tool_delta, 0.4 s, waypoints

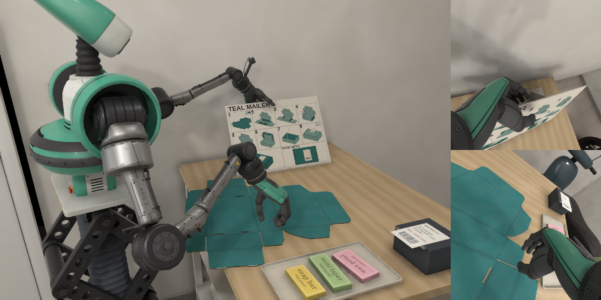R 96 551 915, -16 99 0, 99 16 -4, 26, tips 15 26 124, 21 67 125, 4 68 125, -12 68 122, -28 70 109. L 175 379 1548, 80 55 -23, 11 -51 -85, 36, tips 16 -21 124, 21 -72 126, 4 -72 125, -13 -73 121, -27 -75 109. Base. Camera 624, -2 35 94, 100 5 0

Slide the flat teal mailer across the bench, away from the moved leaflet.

R500500500500500500501t500500500i500500500m500500500l500500500 L523500491506504496500t500500500i500500500m500500500r500500500l500500500 B500500500
